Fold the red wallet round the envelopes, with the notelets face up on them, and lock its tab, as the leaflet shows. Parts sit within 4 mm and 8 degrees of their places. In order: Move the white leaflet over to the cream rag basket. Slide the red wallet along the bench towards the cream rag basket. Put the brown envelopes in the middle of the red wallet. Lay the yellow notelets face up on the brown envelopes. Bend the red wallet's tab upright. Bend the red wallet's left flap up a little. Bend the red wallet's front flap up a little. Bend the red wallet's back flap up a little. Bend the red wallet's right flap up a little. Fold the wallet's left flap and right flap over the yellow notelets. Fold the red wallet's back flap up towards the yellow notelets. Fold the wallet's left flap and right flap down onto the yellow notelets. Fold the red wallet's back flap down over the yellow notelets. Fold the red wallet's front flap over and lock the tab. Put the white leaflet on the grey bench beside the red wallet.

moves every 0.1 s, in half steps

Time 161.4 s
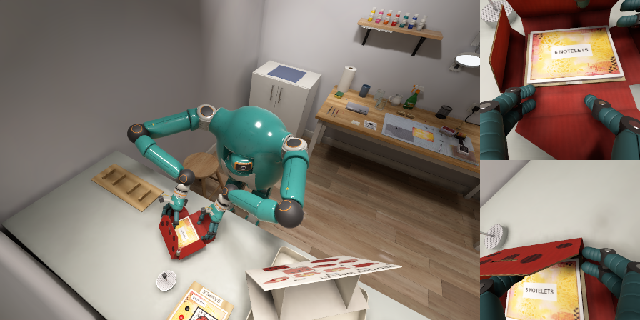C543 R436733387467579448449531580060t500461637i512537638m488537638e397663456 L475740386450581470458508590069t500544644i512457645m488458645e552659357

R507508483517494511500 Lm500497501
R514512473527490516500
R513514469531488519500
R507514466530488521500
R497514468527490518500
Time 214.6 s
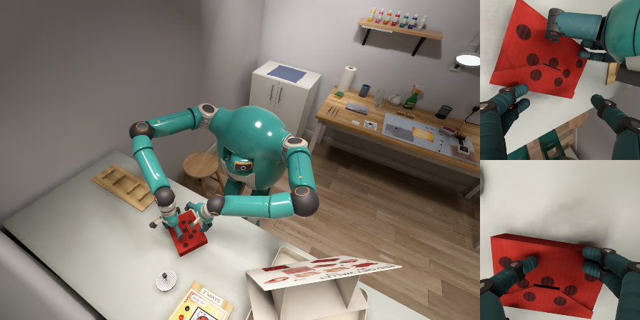C543 R443735381501600498431502572059t500461637i512538638m488538638e408649442 L468719387458586530431449551089t500554646i512447646m488448647e560643358

R500510500 L539442485500494498500
R500506500 L558436473502482494500
R500500502 L576438460507470493500
R500490502 L590440451507460491500
R502480502m500502501 L597438448509454489500e606460533
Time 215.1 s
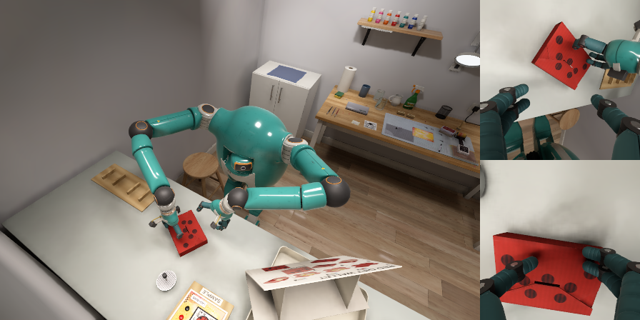C543 R443733381502600498431503572060t500461637i512538639m488539641e407649442 L487702378457587522418452530089t500554646i512447646m488448647e581632361

R510476505498504500500m500500499 L599438448509452487500e603464539
R521480510500508500500m500498498 L599440448509452487500e597476542
R537488515500514498500m500498498 L597440448509452485500e589484543
R550498522500518498500 L593440445509450485500e577490542
R556498525500522500500m500500499 L585430445509446485500
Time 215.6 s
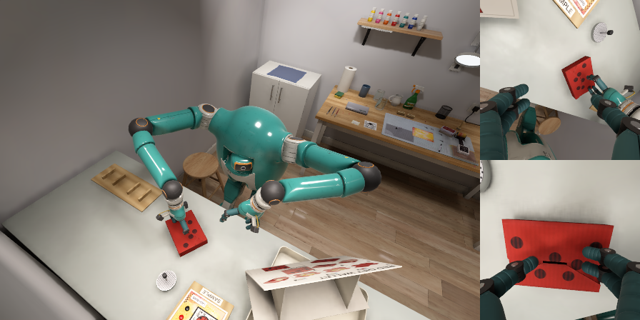C543 R452729385502600497440504580059t500461638i512538639m488537639e408645442 L513685363460591510409462485089t500554646i512447646m488448647e607626372

R556500525502522500500 L575426446509442485500
R558504527502522498500 L569424447511440483500
R558504527500524498500 L565422445511438483500
R556504525500522498500 L565420445511438483500
R554506525500518500500 L565422445509438483500
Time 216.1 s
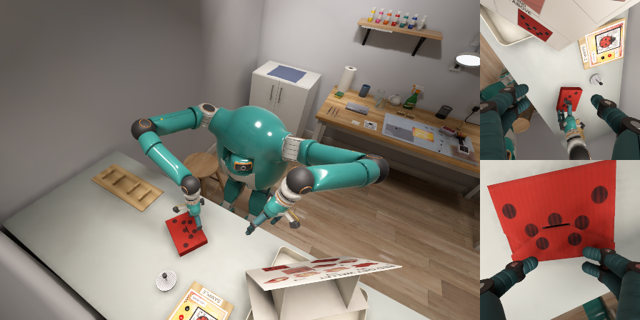C543 R467730391502600496457504590059t500461637i512538639m488538638e412643438 L532664349471596500428478434089t500554646i512447646m488448647e615623379

R548510524500512500500e524492480 L567432441509440485500
R538516521e520500482 L572444436509444485500e492482505
R527526516502502498500e513512485 L580464426509446485500e492486501
R517534509 L587482421507450485500e492496497
R508536503 L591494415507452487500e491498493
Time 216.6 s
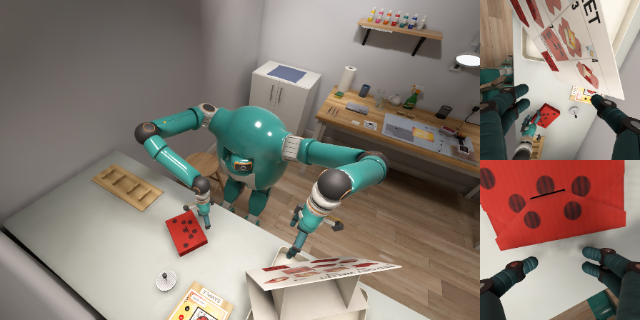C543 R475736396502600497461504592059t500461637i512538639m488538638e417644434 L554653330485599497468492406089t500554646i512447646m488448647e614620380

R502538502500500500500 L593500413507452487500
R498524498 L593500413507452487500
R500518502 L591504417507454487500
L582508431505460488500
L569514445505466490500
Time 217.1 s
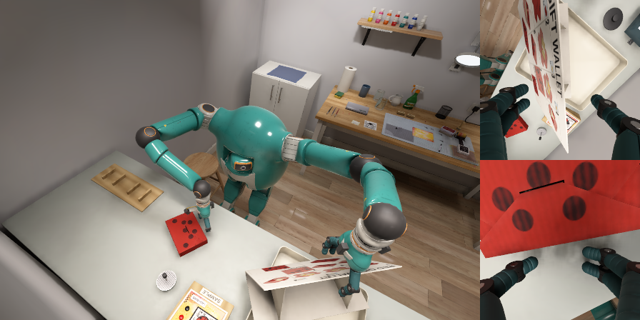C543 R475741396502600496461504592059t500461637i512538639m488538638e418648432 L578654310496600500508501400089t500554646i512447646m488448647e607620375

R500500500 L547514464503476492500
L528512478500484494500
L513506491
L504504496500498498500
hold
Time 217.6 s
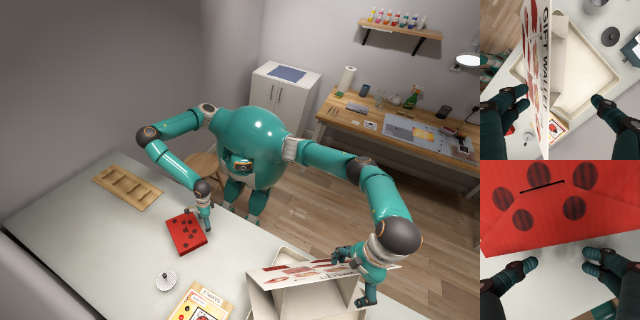C543 R475740396502600496461504592059t500461637i512538639m488538638e418648432 L583656306499600501519501402089t500554646i512447646m488448647e604621373

hold
L498500500
Lt500503501i500497501m500496501
Lt500509501i500490501m500489501
Lt500514501i500487501m500483500
Lt500517499i500487500m500483499
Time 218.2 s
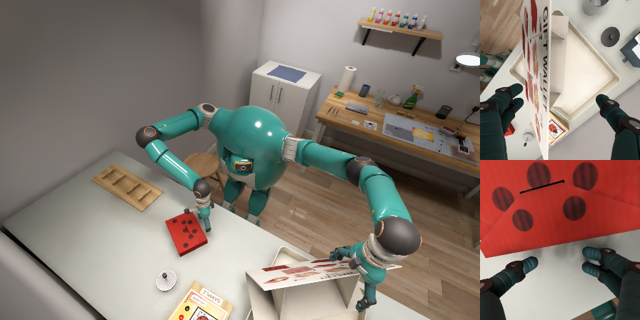C543 R475740396502600496461504592059t500461637i512538639m488538638e418648432 L583656305500600501519501402111t500564647i512437648m488435648e603621373

Lt500511500i500489500m500488499
Li500491499
Lt500504499
Lt500502499
Lt500497499i500504500m500504500
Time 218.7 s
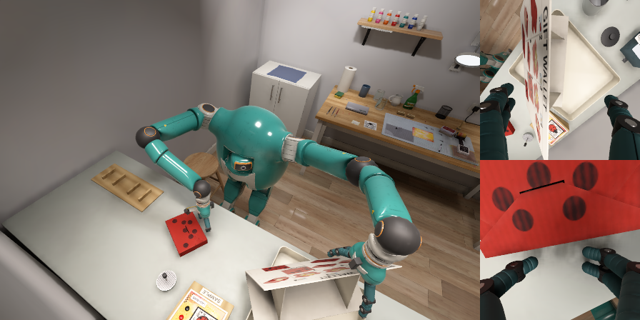C543 R475740396502600496461504592059t500461637i512538639m488538638e418648432 L583656305500600501519501402126t500574646i512426647m488426647e603621373

R496500498 Lt500488500i500512500m500512500
R490500495 Lt500488500
R488500495 Lt500490500i500511500m500510500
R490500495 Lt500493499i500511499m500510499
R492500495 Lt500495500i500511500m500511500
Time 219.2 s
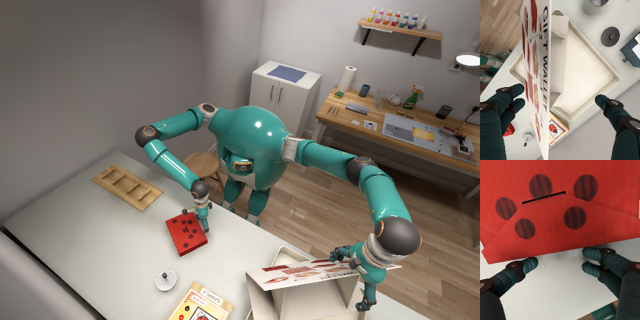C543 R473740395502600497461504592059t500461637i512538639m488538638e417648433 L583656306500600501519501402099t500559646i512444647m488443647e603621373

R492500495 Lt500495500i500511500m500511500
R492500495 Lt500494500i500512500m500512500
R490500495 Lt500493500i500512500m500512500
R489500493 Lt500492500i500512500m500511500
R487502491 Lt500491500i500512500m500512500
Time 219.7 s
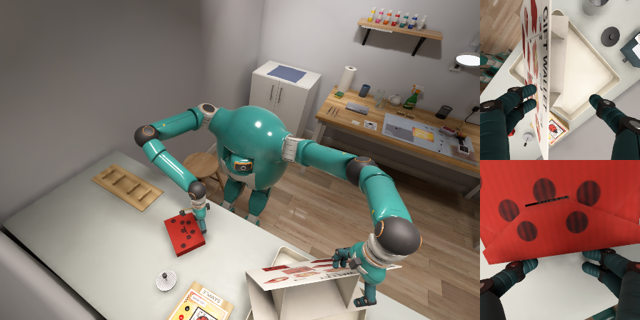C543 R471740393502600497461504592059t500461637i512538639m488538638e416648434 L583656306500600501519501402073t500550646i512460647m488459647e603621373

R483502491 Lt500491500i500512500m500512500
R479500488 Lt500491500i500512500m500512500
R475498484 Lt500491500i500505500m500505500
R471500482 Lt500489500i500505500m500505500
R468500479 Lt500488500m500503500
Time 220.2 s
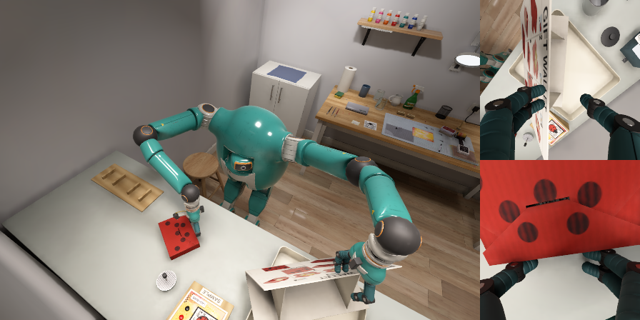C543 R464741389502600497461504592059t500461637i512538639m488538638e414649436 L583656306500600501519501402047t500536646i512472647m488471647e603621373

R464500479 Lt500499500
R464500477 Lt500494499i500506499m500507499
R462500477 Lt500498500i500501500m500501500
R460500475 L500502502t500491499i500505499m500505499
R460500475 L500506504t500497500i500498500m500498500
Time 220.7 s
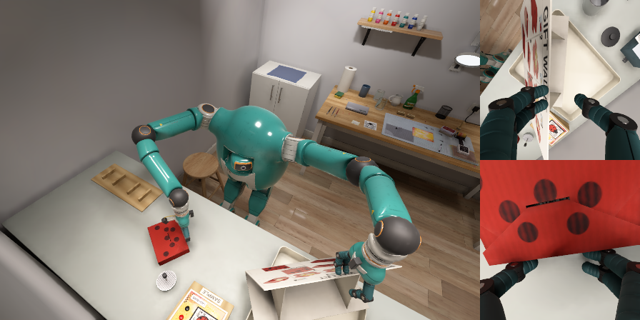C543 R454741383502600497461504592059t500461637i512538639m488538638e411650438 L583656306500600501518501402034t500528645i512476646m488476646e604621373

R460498475 L500512506502500500500
R460498475 L497516508504500500500
R460500477 L497520510508500503500
R460502477 L497522510510500503500
R462500477 L499524512512500501500
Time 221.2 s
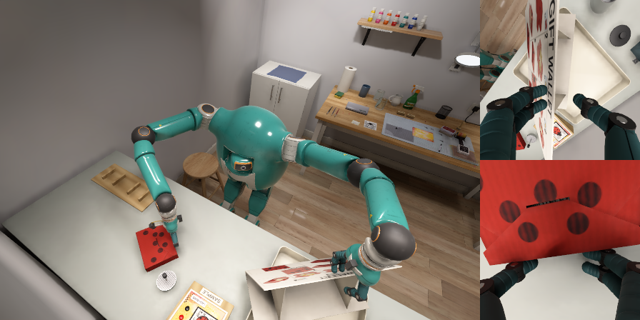C543 R443741377502600497461504592059t500461637i512538639m488538638e410652439 L583661308498600507519507402036t500528645i512474646m488474646e605623373

R464500477 L497524512512500501500e496502498
R468500479 L497524512514500503500
R469500481 L497522512514500503500
R473500484 L499522510514500503500
R477500486 L499518508512500503500
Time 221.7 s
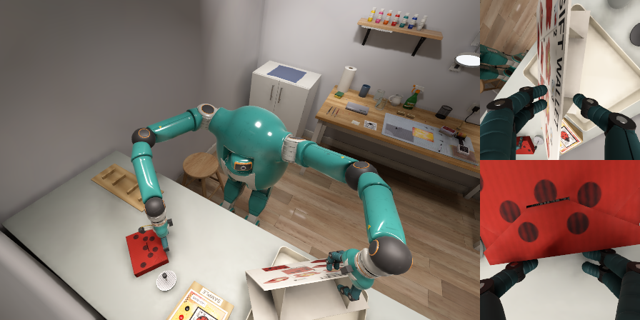C543 R435741371502600497461504592059t500461637i512538639m488538638e410655438 L582667312496598520518520404036t500528645i512474646m488474646e604625371

R483500489e504496496 L500514506510500503500
R485500491 L498508504506500500500t500496500i500504500m500504500
R489500491 Lt500495500
R492500495 Li500504500m500505500
R498498500 Lt500495500i500504500m500505500
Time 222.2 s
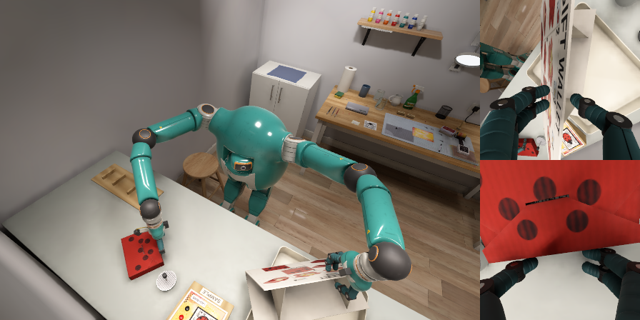C543 R432740369502600497461504592059t500461637i512538639m488538638e411655438 L582668312496597523518524405028t500523645i512478646m488478646e603626370

R506494504 Lt500495500i500504500m500504500
R513482507 Li500504500m500504500
R517468509 Lt500495500i500504500m500504500
R517450509 Lt500496500i500504500m500504500
R513440509 Lt500496500i500504500m500504500
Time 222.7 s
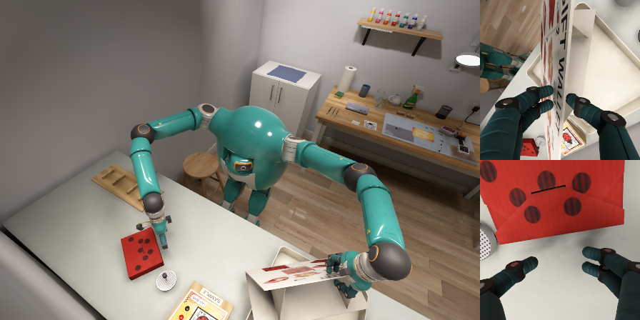C543 R436732371502600497461504592059t500461637i512538639m488538638e410650439 L582668312496597523518523405016t500516645i512483646m488484646e603626370

R509434509 Lt500495500i500504500m500504500
R509438507 L500502500i500504500m500505500
R508444505500500500500 Lt500496500i500504500
R504456502 Lt500495500i500504500m500505500
R502470500 Li500504500m500499500
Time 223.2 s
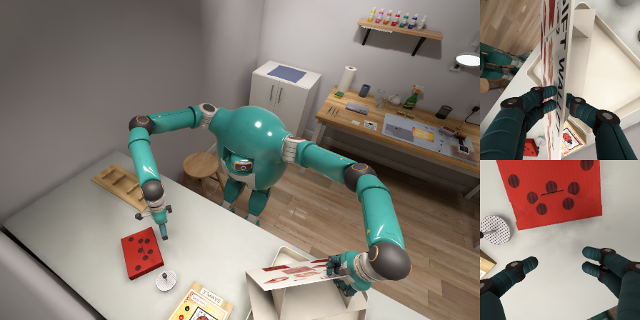C543 R437718373502600496461504592059t500461637i512538639m488538638e409642442 L582668313496597523518523405004t500510645i512488647m488489647e603626370

R500482500 Lt500495500i500505500m500499500
R500490500 Lt500499500i500501500m500501500
Lt500495497i500505498m500507498
Lt500489494i500510495m500512496
Lt500485492i500513494m500514495
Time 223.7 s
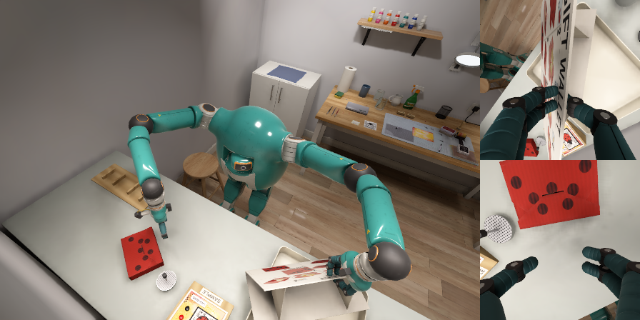C543 R437716373502600497461504592059t500461637i512538639m488538638e409641442 L582669312496597523518523405000t500507645i512490646m488490646e603626370

Lm500512495
Lt500485492
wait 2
L500498502
hold
L500498502
R502500500
hold
